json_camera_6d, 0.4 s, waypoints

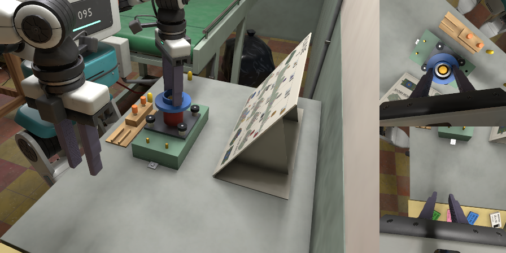R -191 67 548, -2 79 61, 92 25 -30, 35. L -46 -85 817, -2 79 61, -39 -56 73, 57. Base. Camera 577, 2 -79 -61
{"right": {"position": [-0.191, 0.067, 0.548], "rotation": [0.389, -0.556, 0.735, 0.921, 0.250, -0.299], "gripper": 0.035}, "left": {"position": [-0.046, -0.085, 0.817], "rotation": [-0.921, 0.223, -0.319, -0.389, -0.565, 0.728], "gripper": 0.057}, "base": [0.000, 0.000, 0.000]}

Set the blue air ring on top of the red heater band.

{"right": {"position": [-0.191, 0.067, 0.548], "rotation": [0.389, -0.556, 0.735, 0.921, 0.250, -0.298], "gripper": 0.035}, "left": {"position": [-0.046, -0.073, 0.827], "rotation": [-0.921, 0.223, -0.319, -0.389, -0.564, 0.729], "gripper": 0.047}, "base": [0.000, 0.000, 0.000]}
